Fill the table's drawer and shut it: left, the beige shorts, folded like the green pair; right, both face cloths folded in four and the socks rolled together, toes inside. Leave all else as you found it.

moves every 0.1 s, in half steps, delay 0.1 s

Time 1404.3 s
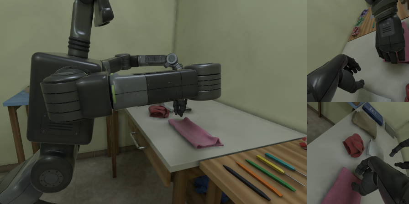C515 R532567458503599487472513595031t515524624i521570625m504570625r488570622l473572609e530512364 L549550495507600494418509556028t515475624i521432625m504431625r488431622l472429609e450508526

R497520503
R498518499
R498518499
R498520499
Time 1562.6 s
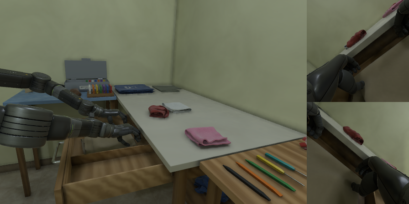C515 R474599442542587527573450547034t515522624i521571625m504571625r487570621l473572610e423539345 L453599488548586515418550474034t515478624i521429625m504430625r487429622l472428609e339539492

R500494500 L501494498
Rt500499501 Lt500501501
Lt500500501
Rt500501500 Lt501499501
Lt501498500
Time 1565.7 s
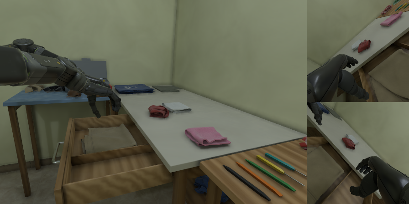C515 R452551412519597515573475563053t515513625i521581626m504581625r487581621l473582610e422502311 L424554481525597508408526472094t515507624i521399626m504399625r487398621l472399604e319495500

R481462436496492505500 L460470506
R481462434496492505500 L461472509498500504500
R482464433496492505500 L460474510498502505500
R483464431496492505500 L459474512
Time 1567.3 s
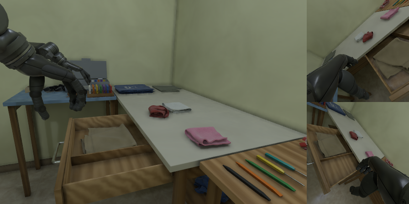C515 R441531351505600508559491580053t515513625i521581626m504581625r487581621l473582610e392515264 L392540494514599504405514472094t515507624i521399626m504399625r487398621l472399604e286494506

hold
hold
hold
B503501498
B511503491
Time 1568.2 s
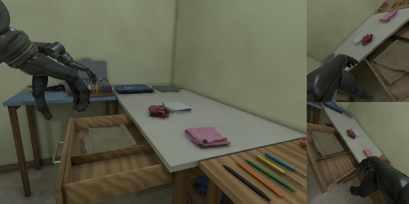C515 R446530349506600507563491577053t515513625i521581626m504581625r487581621l473582610e393515265 L404540494514599504404514476094t515507624i521399626m504399625r487398621l472399604e299494512

B560515449
B563515447
B564515445
B562515447
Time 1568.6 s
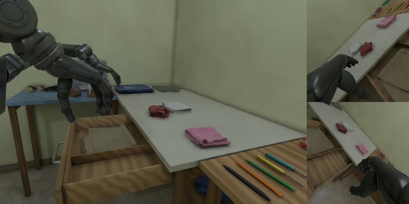C515 R460531347506600506574491567053t515513625i521581626m504581625r487581621l473582610e395515270 L440541496514599501401514490094t515507624i521399626m504399625r487398621l472399604e338494528

B556514452
B549512458
B540510466
B529508475
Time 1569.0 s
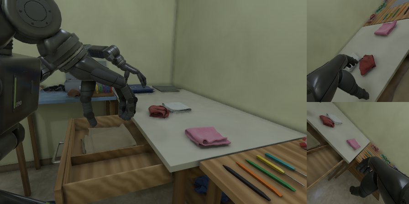C515 R474531341507600505582491556053t515513625i521581626m504581625r487581621l473582610e398515275 L475541492513599499401513504094t515507624i521399626m504399625r487398621l472399604e378494538

B516505486
hold
hold
hold
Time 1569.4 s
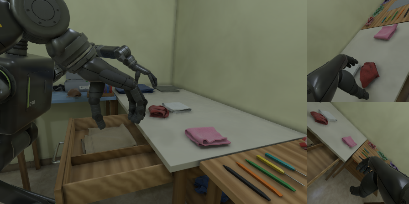C515 R479531338507600505585491552053t515513625i521581626m504581625r487581621l473582610e399515276 L487541489514599499401514509094t515507624i521399626m504399625r487398621l472399604e392494540

R502500501
hold
hold
hold
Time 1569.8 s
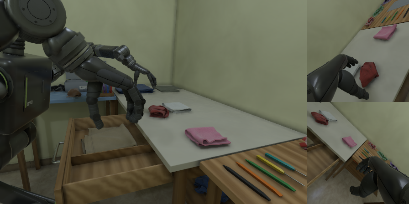C515 R478531338507600505585491552053t515513625i521581626m504581625r487581621l473582610e400515276 L486541489514599499401514509094t515507624i521399626m504399625r487398621l472399604e392494540

hold
hold
Lt500503499i500496498m500499499
Lt500512495i500486493m500491496r500495499l500498499
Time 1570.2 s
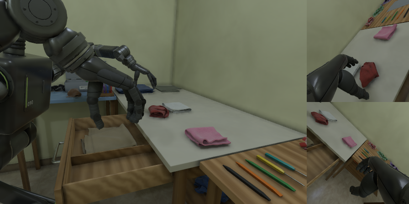C515 R478531338507600505585491552053t515513625i521581626m504581625r487581621l473582610e400515276 L486541489514599499401514509094t515507624i521399626m504399625r487398621l472399604e392494540

Lt500521489i500478487m500481491r500485494l500493496
Lt500523486i500480487m500479489r501481490l499484488
Lt499516488i500485488m500481488r501481488l499483486
Lt500508493l498484485
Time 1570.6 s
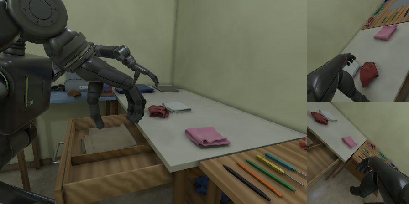C515 R478531338507600505585491552053t515513625i521581626m504581625r487581621l473582610e400515276 L486541489514599499401514509096t515528615i521379614m504381617r487385616l472391599e392494540

Lt500504496m500494495r500491493
Ll499494493
L500500500t500497502i500502501m500503502r500500501l500500501
L519510502500502504500t500497502i500501501m500501501
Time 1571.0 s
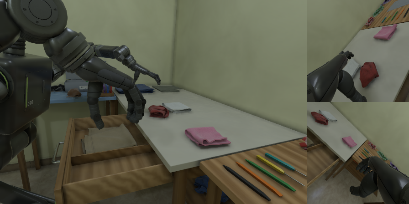C515 R478531338507600505585491552053t515513625i521581626m504581625r487581621l473582610e400515276 L486541489514599499401514509096t515536607i521371607m504370608r488371605l470376585e392494540

L542522504500502509500t500491506i500504503m500503501
L553530504502502510500t500499501i500502502m500502501
L551532503502502510500t500495503i500502501
L545532503500502509500t500503498i500499500m500500501
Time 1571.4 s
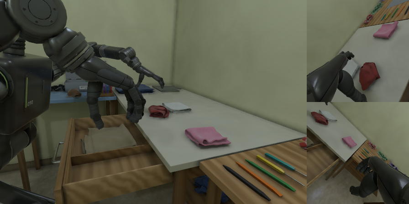C515 R478531338507600505585491552053t515513625i521581626m504581625r487581621l473582610e400515276 L493545490509600499401509510096t515530611i521374610m504373610r488372608l470378587e399493537

L540530503500502509500t500498501i500501501
L534530502500504509500t500503498i500499500e540498474
L528530502502504510500t500502499i500500501e534502478
L522530501501502507500e532510482
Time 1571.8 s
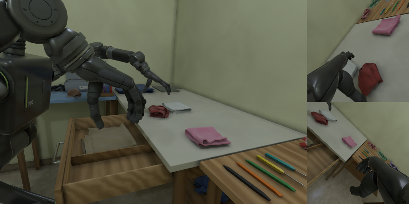C515 R478531338507600505585491552053t515513625i521581626m504581625r487581621l473582610e400515276 L502552490501600499401501513096t515530611i521374610m504373611r488373608l470378587e409494532

L517532501501500507500e526512486
L514532502502500505500
L513532501502500505500
L508532501500500504500
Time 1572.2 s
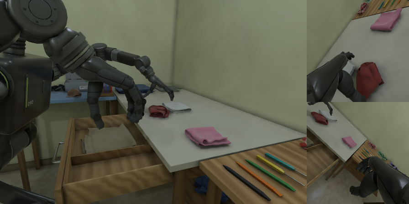C515 R478531338507600505585491552053t515513625i521581626m504581625r487581621l473582610e399514276 L506559490495600501401495514096t515533610i521374611m504373611r488373608l470378587e415496528

L506532501500500504500
L502520501500498504500
hold
hold
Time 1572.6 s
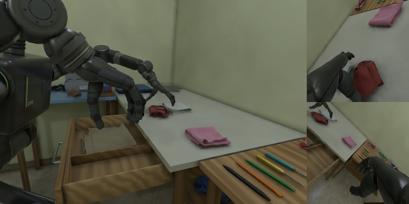C515 R478531338507600505585491552053t515513625i521581626m504581625r487581621l473582610e399515276 L508565490491600501401491513096t515533610i521374611m504373611r488373608l470378587e418499527

hold
hold
L499498502
hold
L499498502
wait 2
L499510502
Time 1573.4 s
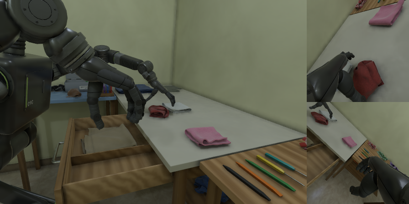C515 R478531338507600505585491552053t515513625i521581626m504581625r487581621l473582610e399515276 L508565490491600501401491513096t515533610i521374611m504373611r488373608l470378587e418499526

L500522500
L500530500
L500526500
L499524502501500498500
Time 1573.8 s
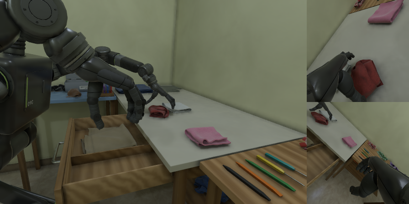C515 R478531338507600505585491552053t515513625i521581626m504581625r487581621l473582610e399515276 L508570490491600501401491513096t515533610i521374611m504373611r488373608l470378587e419500526

L498520499e503502497
L498518499
L500514500
L499514502
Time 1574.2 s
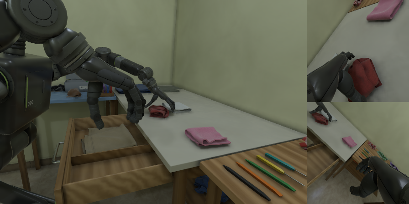C515 R478531338507600505585491552053t515513625i521581626m504581625r487581621l473582610e399515276 L508575490491600501401491513096t515533610i521374611m504373611r488373608l470378587e420502526

L497512501
L497510501
L497508501
L499506502
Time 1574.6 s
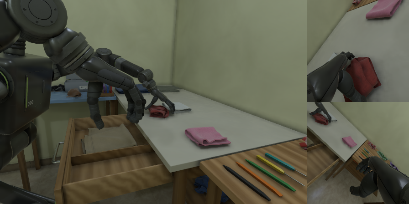C515 R478531338507600505585491552053t515513625i521581626m504581625r487581621l473582610e399515276 L508577490491600501401491513096t515533610i521374611m504373611r488373608l470378587e421503526

L499504502
L497502501
hold
L497498501
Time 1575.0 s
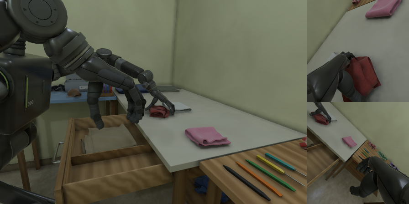C515 R478531338507600505585491552053t515513625i521581626m504581625r487581621l473582610e399515276 L508579490491600501401491513096t515533610i521374611m504373611r488373608l470378587e421504526

hold
Lt500498502i500505503m500503502r499504503
L499496502t500492506i500511508m500508507r499510507l502505505
L499492502t500488508i500513509m500512509r500513509l502508508
L497490501i500513508m500512508r500512508l501508508
L498492499i500513507m500512507r500512507l500509508
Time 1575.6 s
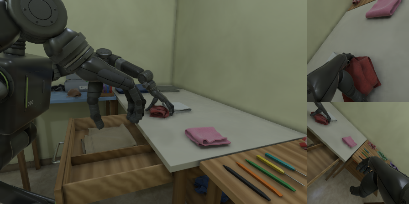C515 R478531338507600505585491552053t515513625i521581626m504581625r487581621l473582610e399515276 L508578490491600501401491513096t515526615i521383618m504380617r487382615l472383592e421504526

L498494499t500497502i500512505m500512505r500512504l500511508
L497494501t500497502i500512503m500512504r500512502l500510507
L497494501t500494504i500509501m500511502r500510501l501509506
Lt500492504i500510500m500510501r500512500l501508504
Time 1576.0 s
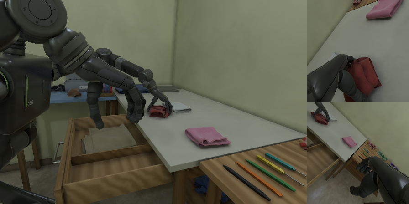C515 R478531338507600505585491552053t515513625i521581626m504581625r487581621l473582610e399515276 L508577490492600501401492513096t515519620i521400625m504395625r488398621l472395602e421503526

L497494501t500489504i500511500m500512500r500512500
L497494501t500487502i500511500m500512500r500512500
Li500505500m500512500r500505500
Lt500490500i500505500m500505500r500505500l500502501
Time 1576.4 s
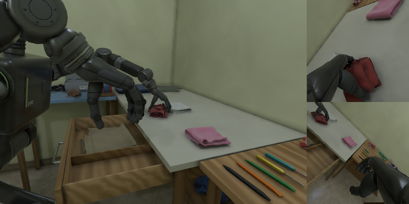C515 R478531338507600505585491552053t515513625i521581626m504581625r487581621l473582610e399515276 L508576490492600501401491513080t515506625i521413625m504410625r488413621l473403606e420503526

L500496500t500489500m500505500l500507503
Lt500488500l500512503
L497496501t501498500i500502500m500502500r500505500l500514502
Lt501494500i500506499m500504499r500508500l500513501
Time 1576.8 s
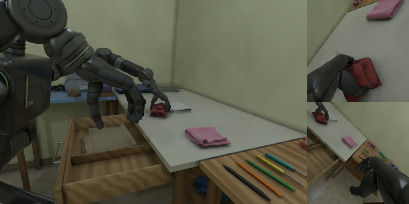C515 R478531338507600505585491552053t515513625i521581626m504581625r487581621l473582610e399515276 L509576490491600501401491513061t514493625i521418625m504417626r488417621l473410609e421503526

Lt501489500i500509499m500506499l500508500
Li500508499m500506499r500505500
Lt500491499i500507500m500506500r500505500l500505500
Lt500496499i500505500m500506500r500507500l500506500
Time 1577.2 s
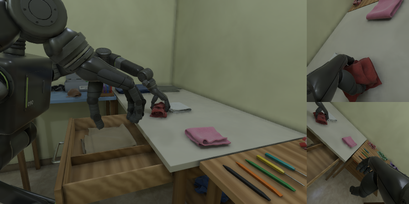C515 R478531338507600505585491552053t515513625i521581626m504581625r487581621l473582610e399515276 L508576490491600501401491513045t515484625i521426625m504423625r488425622l473423609e420503526

Li500504500m500505500r500507500l500507500
Lt500500501i500503500m500504500r500506500l500506500
Lt500501500r500504500l500504500
Lm500502500r500503500l500503500
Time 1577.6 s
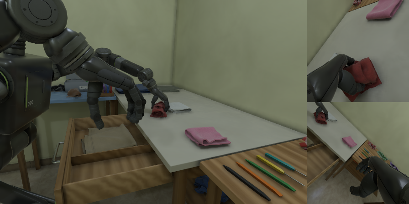C515 R478531338507600505585491552053t515513625i521581626m504581625r487581621l473582610e399515276 L508576490492600501401491513037t515482624i521431625m504429625r488433622l472431609e420503526

Lt500499500i500502501m500502501r500503500l500503500
Lt500499500
Lm500502500r500502500
Lt500498500i500502500m500503500r500503500l500502500
Ll500502500
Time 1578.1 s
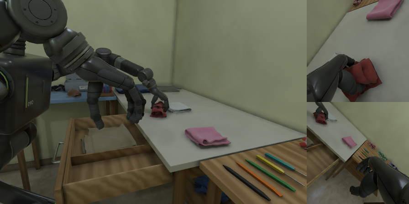C515 R478531338507600505585491552053t515513625i521581626m504581625r487581621l473582610e399515276 L508576490492600501401491513035t515483624i521433626m504432625r487438622l472436609e420503526

Li500502500
Lt500497500i500502500m500502500r500502500l500502500
hold
Li500502500r500502500l500502500
Lt500497500i500503500m500502500r500502500
Ll500501500
Li500503499m500502499r500502500l500501500
Lt500496499m500502499r500502500l500502500
Lt500496500
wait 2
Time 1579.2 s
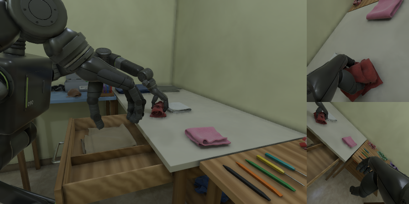C515 R478531338507600505585491552053t515513625i521581626m504581625r487581621l473582610e399515276 L508576490491600501401491513027t516479625i521437625m504437625r487442622l472441609e420503526

Li500502500m500502500r500502499
Ll500501500
hold
Lt500497500i500503500m500502500r500502500l500501500
Lt500496500l500501500
Lt500491498i500505498m500503499
Lt500486497i500508498m500505499r500502500l500502500
Lt500485497i500508498m500505499r500503500
hold
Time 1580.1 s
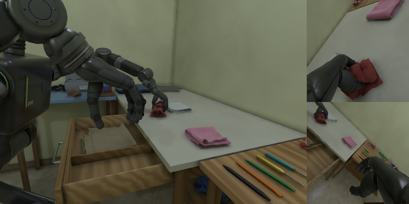C515 R478531338507600505585491552053t515513625i521581626m504581625r487581621l473582610e399515276 L508576490492600501401491513019t515475624i521441625m504440625r487445622l472443609e420503526

Lt501488497i499507498m500504498l501501500
Lt501487497m500505498r501502499l501502500
Lm500505499
Li500507498l500501500
Lr500502500l500501500
Li500508498
Lm500505498r500503499
Lt501486497l500501500
hold
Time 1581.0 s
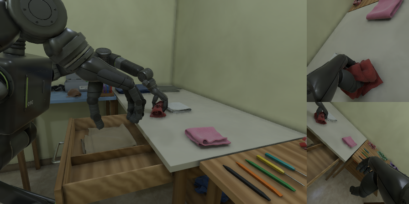C515 R478531338507600505585491552053t515513625i521581626m504581625r487581621l473582610e399515276 L508575490492600501401491513015t515473625i521443626m504443626r487448622l473447609e420503526

hold
Li499508497
Lm500505498r500502500
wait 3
L497492501l500501500
L498486499
L498482499
L496478498498502499500
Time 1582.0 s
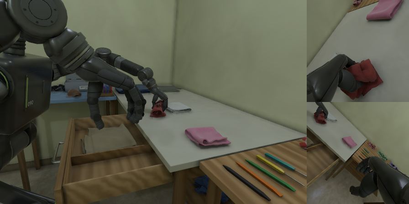C515 R478531338507600505585491552053t515513625i521581626m504581625r487581621l473582610e399515276 L508574490491600501401491513015t515473625i521444625m504443625r487449622l472448609e420502526

L496474498
L495472498e496484498
L495470496500502500500
L494468493501504498500
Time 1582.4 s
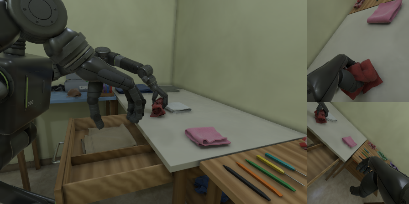C515 R478531338507600505585491552053t515513625i521581626m504581625r487581621l473582610e399515276 L508570490492600501401492514015t515473625i521444625m504443625r487449622l472449609e419500526

L492464490499504497500
L489460486499504497500
L490454484499504497500
L489450482499506497500
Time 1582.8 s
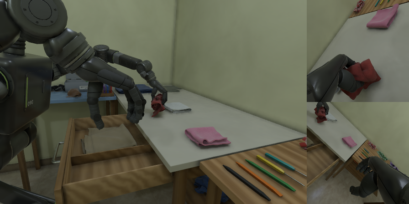C515 R478531338507600505585491552053t515513625i521581626m504581625r487581621l473582610e399514276 L507563488493600501402493516015t515473625i521444625m504443625r487449622l472449609e417498527

L485450480
L485452480501504498500e491474496
L491468485
L496486494500502500500
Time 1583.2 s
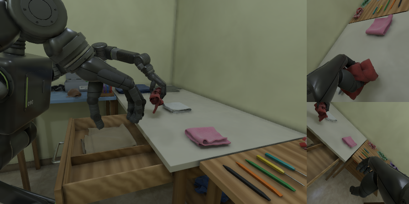C515 R478531338507600505585491552053t515513625i521581626m504581625r487581621l473582610e399515276 L504553483495600501402495520015t515473625i521444625m504443625r487449622l472449609e415493527

hold
hold
hold
hold
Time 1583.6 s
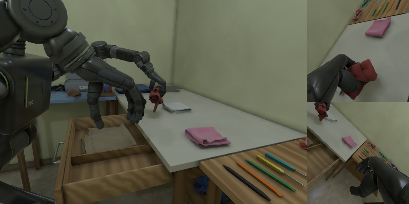C515 R478531338507600505585491552053t515513625i521581626m504581625r487581621l473582610e400515276 L504552482495600501402495520015t516473625i521444625m504443625r487449622l472449609e415492526

hold
L482498476498508499500
L465498451498516499500
L456498436500518500500
L455498435500518500500
